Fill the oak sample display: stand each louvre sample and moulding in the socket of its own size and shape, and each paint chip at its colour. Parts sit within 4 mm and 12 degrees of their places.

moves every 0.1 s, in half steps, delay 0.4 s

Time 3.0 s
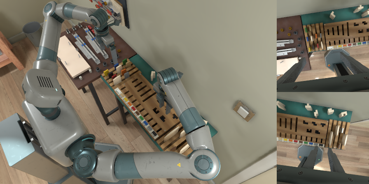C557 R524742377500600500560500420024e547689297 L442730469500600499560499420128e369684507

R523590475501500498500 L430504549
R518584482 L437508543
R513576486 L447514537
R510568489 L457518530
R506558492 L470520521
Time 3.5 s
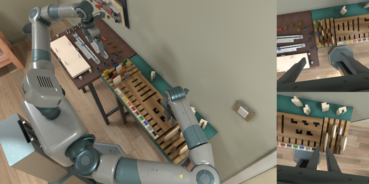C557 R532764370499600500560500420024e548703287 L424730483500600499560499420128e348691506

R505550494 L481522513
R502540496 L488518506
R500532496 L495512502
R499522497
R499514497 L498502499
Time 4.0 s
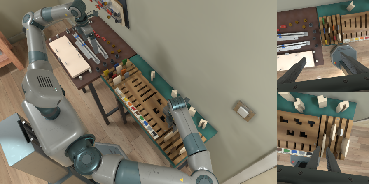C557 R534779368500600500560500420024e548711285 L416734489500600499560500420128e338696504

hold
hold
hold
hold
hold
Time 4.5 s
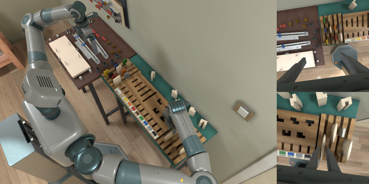C557 R534784368500600500560500420024e548714284 L415736490500600500560500420128e337697504

L498496495
R499496497
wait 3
R497514496500502500500
R497528496
R497542496
R499546497
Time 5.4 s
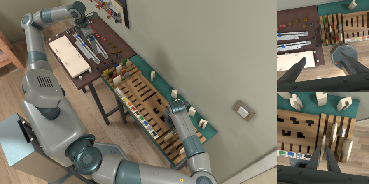C557 R534784368500600500560500420024e548714284 L415735489500600500560500420128e337697504

R499542497
R499532497
R499518497
hold
hold
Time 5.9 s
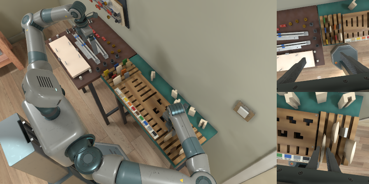C557 R534792368500600500559500419024e548718284 L415735489500600500560500420128e337697504

R498498499
hold
hold
R499498497502500501476
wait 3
R498492499
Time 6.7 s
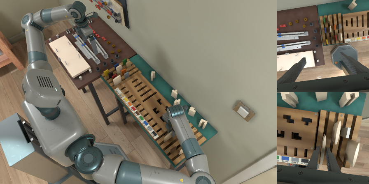C557 R534795368500600500559500419024e548719284 L415735489500600500560500420128e337697504

R498480499
R496460503
R496438509
R486428529
R473430560
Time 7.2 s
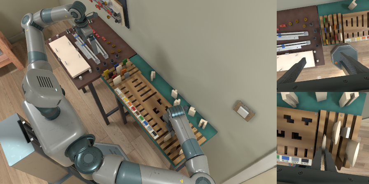C557 R534793368500600500559501419010e547719284 L415735489500600500560500420128e337697504

R460448589
R450464609e515480627
R447480616e510486638
R446488618e501492638
R447496616e494498634
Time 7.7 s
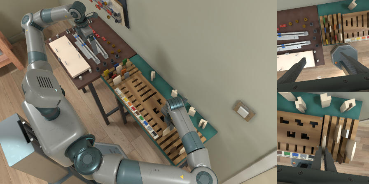C557 R530780376500600500559501419010e549713294 L415735489500600500560500420128e337697504

R448500615
R449502611
R453504604
R457504595
R461506586
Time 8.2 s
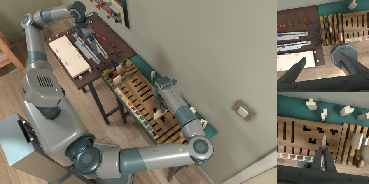C557 R519778402500600500559500419010e549711323 L415735489500600500560500420128e337697504

R466506577
R470508568
R474510559
R477510549
R481512540
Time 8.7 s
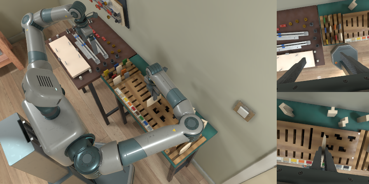C557 R509780423499600500559500419010e543712345 L415736490500600500560500420128e337697504

R485514531
R491514520
R493510510
R496506503
hold
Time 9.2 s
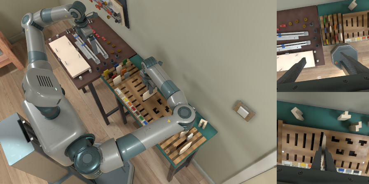C557 R505782434500600500559500419010e539714356 L415735490500600500560500420128e337697504

hold
hold
R500500496
R500504496
R500508496
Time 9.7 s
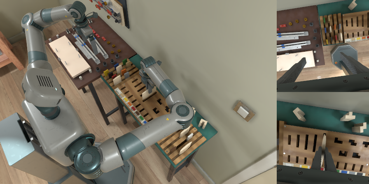C557 R504784436500600500559500419010e538715357 L415735489500600500560500420128e337697504

R501510498
R501512498
R501512498
R500512496
R500512496
R500512496
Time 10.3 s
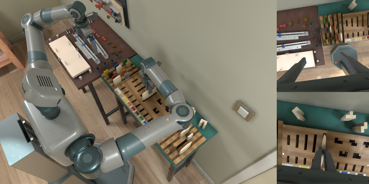C557 R504786436500600500559500419010e538716357 L415735489500600500560500420128e337697504

R499512497
R499512497
R499512497
R499512497
R499512497
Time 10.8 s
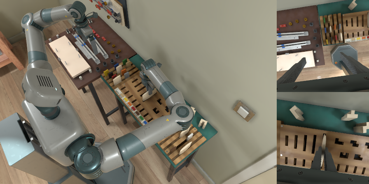C557 R504789435500600500559500419010e538718357 L415735489500600500560500420128e337697504

R499512497
hold
hold
R499500497
hold
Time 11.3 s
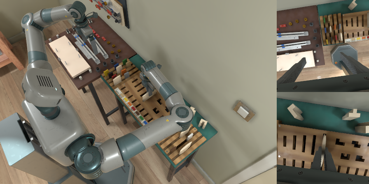C557 R504792435500600500559500419010e537720357 L415735489500600500560500420128e337697504

hold
R499498497500500500540
R499496497500500500540
R501486498500500500540
R504470495500498500513
R517444488501498498500
R534426479501496498500
R563424466504492497500
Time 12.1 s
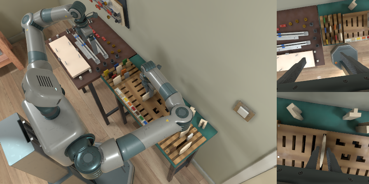C557 R504793435500600500559500419051e537720357 L415736489500600500560500420128e337697504

R585438456504488495500
R600460448505484494500
R605478446506482492500
R605494446506480492500
R605502446507480490500e523498420
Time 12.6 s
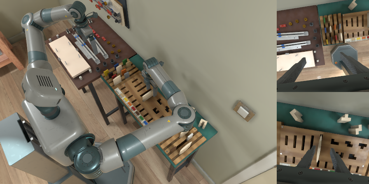C557 R511781432501600501562500421055e541712350 L415735490500600499560500420128e337697504

R605508448509480491500e520502421
R601512451509480491500
R596514453508480493500
R590516454508482493500
R584514458508484493500
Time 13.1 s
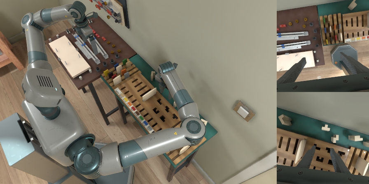C557 R534778422506600507572500431055e547711332 L415735489500600500560500420128e337697503

R577514459505486494500
R568514464504488495500
R562516468504492495500
R553516472504494497500
R545516475504494497500
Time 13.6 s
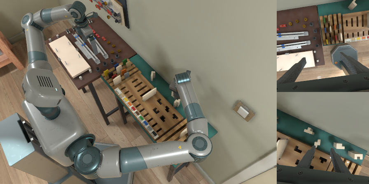C557 R554781413510599514581500442055e550713317 L415735489500600500560500420128e337697503

R535516481
R527516484
R516514490
R508510493
R502506496
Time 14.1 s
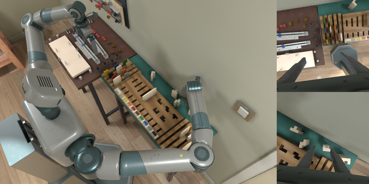C557 R567785407511598517585500447055e550716310 L415735489500600500560500420128e337697503

hold
hold
hold
R499514497
R499528497
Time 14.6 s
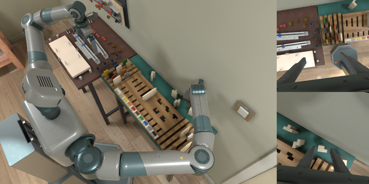C557 R570788405511598517585500447055e550717309 L415735489500600500560500420128e337697503

R497544496
R499548497
R499544497
R499532497
R499516497
hold
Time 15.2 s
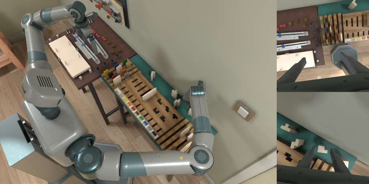C557 R570793405511598517585500447055e550720309 L415735489500600500560500420128e337697503

R499500497
hold
hold
R498498499500500500460
R498498499500500500460
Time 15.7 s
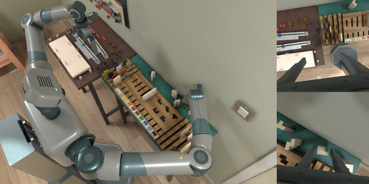C557 R570798405511598517585500447055e550723309 L415735489500600500560500420128e337697503

R498498499500500500460
hold
R499492497
R497480496
R487460494501502498500
R470436493500504500500
R446428488500510500500
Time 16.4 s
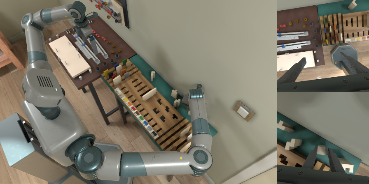C557 R569798405511598517585500447038e550723310 L415735489500600500560500420128e337697503

R425432482500516500500
R408452478500522500500e502470487
R402468478499524502500
R404482479499526502500
R410490479499526502500
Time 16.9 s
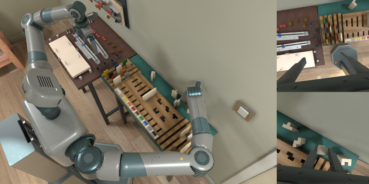C557 R564788404512598517583499444038e550717307 L415735489500600500560500420128e337697503

R416496480501524503500
R421500480501520503500
R429502482499518502500
R434504484499516502500
R442506488499512502500
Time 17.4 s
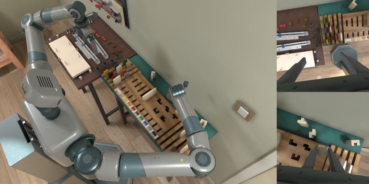C557 R544782400515598515571499430038e550714306 L415735489500600500560500420128e337697504

R449508487500510500500
R457510488500508500500
R467514491
R477514493
R487512494
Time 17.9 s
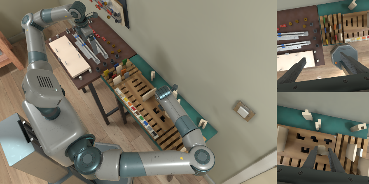C557 R530783396516598513562500421038e550715309 L415735489500600500560500420128e337697504

R493508497
R497504496
hold
hold
hold
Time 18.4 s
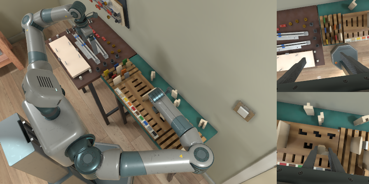C557 R524786395517598512560500420038e550717311 L415735489500600500560500420128e337697504

R499500497
R499506497
R499510497
R499512497
R499512497
R499512497
R499514497
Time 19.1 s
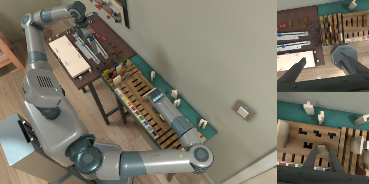C557 R524788395517598512560500420038e550718311 L415735489500600500560500420128e337697504

R499514497
R499514497
R499512497
R499512497
R499512497
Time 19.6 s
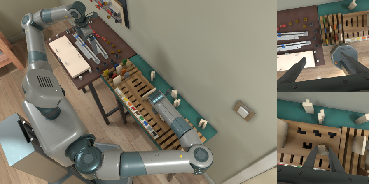C557 R524791395517598512560500420038e550720311 L415735489500600500560500420128e337697504

R501512498
R501512498
R499510497
hold
hold
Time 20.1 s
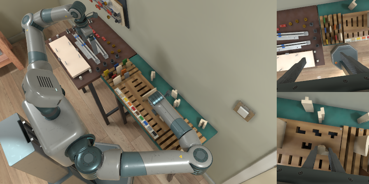C557 R523794395517598512560500420038e550722311 L415735489500600500560500420128e337697504

hold
R499498497499500502511
R501494498
R501486498
R501474498
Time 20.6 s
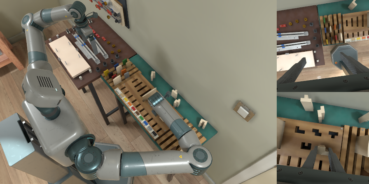C557 R523795395517598512560500420038e550723311 L415735489500600500560500420128e337697504

R500450496
R506428492
R521418479499500502500e502448477
R540424463497500505500e501448456
R558444448494500508500
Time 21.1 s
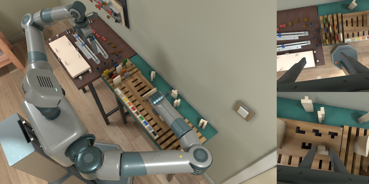C557 R524792395516598512560500420049e550721311 L415735489500600500560500420128e337697504

R569468440492502512500
R571486439491502514500
R568498441491500514500
R562506445492500512500
R555510449491500509500
